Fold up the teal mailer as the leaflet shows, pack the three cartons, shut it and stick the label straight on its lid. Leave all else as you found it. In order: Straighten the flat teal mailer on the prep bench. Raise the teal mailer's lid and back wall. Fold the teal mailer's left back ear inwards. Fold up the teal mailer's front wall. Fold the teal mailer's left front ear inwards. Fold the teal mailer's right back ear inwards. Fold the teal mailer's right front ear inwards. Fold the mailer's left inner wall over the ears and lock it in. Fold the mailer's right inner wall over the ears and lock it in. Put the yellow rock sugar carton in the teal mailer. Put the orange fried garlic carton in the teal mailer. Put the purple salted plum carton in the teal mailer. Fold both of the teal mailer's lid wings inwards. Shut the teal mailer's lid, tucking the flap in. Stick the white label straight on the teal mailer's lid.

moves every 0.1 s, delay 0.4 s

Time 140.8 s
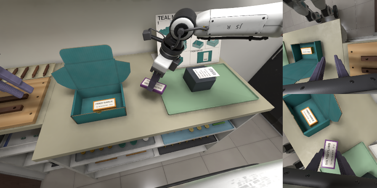C550 R505597343477597510538499592050e590519310 L397585322533594508408534478034e375549247 E488550

R437503492501477501500
R442507495501479501500
R457518497500484501500
R474529499500490501500
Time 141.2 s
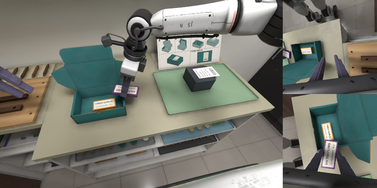C550 R476598336475597500504501600050e565522316 L397585322533594508408534478034e375549247 E488550

R489533501
R497532502
R501522501501500500500
R501512501
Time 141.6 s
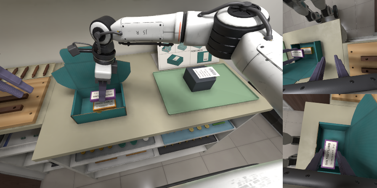C550 R457605334475597494479501598050e544530315 L397585322533594508408534478034e376549247 E488550

hold
R500501500
hold
hold
